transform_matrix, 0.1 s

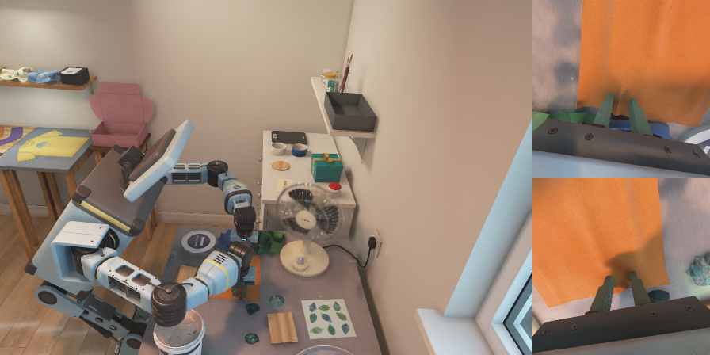R 563 -150 14, 1 6 -100, 100 1 1, 29. L 562 44 14, 0 -6 -100, -100 1 0, 27. Base. Camera 631 -1145 1129, 0 86 -52, 100 3 6
right matrix: -0.006 1.000 0.005 0.563 0.998 0.006 0.057 -0.150 0.057 0.006 -0.998 0.014; gripper: 0.029
left matrix: -0.008 -1.000 0.003 0.562 -0.998 0.008 -0.057 0.044 0.057 -0.004 -0.998 0.014; gripper: 0.027
base: 0.000 0.000 0.000

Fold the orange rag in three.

right matrix: 0.003 1.000 -0.003 0.563 0.999 -0.003 0.054 -0.151 0.054 -0.003 -0.999 0.010; gripper: 0.026
left matrix: -0.007 -1.000 -0.002 0.562 -0.998 0.008 -0.058 0.045 0.058 0.002 -0.998 0.011; gripper: 0.026
